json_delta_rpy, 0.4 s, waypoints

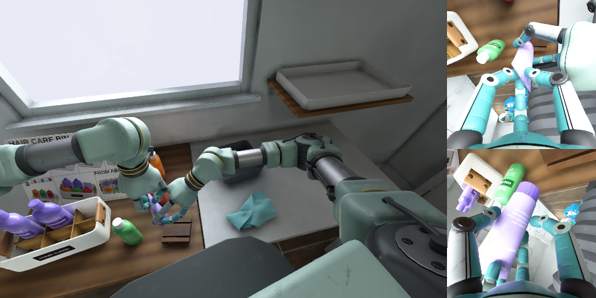R 403 52 174, -6 78 -62, -99 -12 -5, 44, tips 0 -46 149, 16 15 147, -16 15 147. L 413 62 250, 1 8 -100, 12 -99 -8, 2, tips 0 13 146, 6 -5 145, -4 -5 146. Base. Head -23 46. Camera 101 -32 723, 64 -27 -72, -39 -92 0

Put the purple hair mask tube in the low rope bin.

{"right": {"position": {"x": 0.5, "y": 0.0, "z": -0.3}, "grip": 0.74, "thumb": {"thumb_x": 0.0, "thumb_y": -21.6, "thumb_z": -2.4}, "index": {"index_x": 34.7, "index_y": 14.7, "index_z": -1.2}, "middle": {"middle_x": -34.0, "middle_y": 15.0, "middle_z": -1.2}}, "left": {"position": {"x": -0.1, "y": -0.2, "z": 0.6}, "rotation": {"roll": -0.1, "pitch": 0.0, "yaw": 0.0}, "grip": 0.18, "thumb": {"thumb_x": 0.0, "thumb_y": -24.8, "thumb_z": -15.4}, "index": {"index_x": -27.3, "index_y": 17.6, "index_z": -24.1}, "middle": {"middle_x": 27.6, "middle_y": 19.0, "middle_z": -26.5}}, "base": {"forward": 0.0, "left": 0.2, "turn_left": 0.0}}
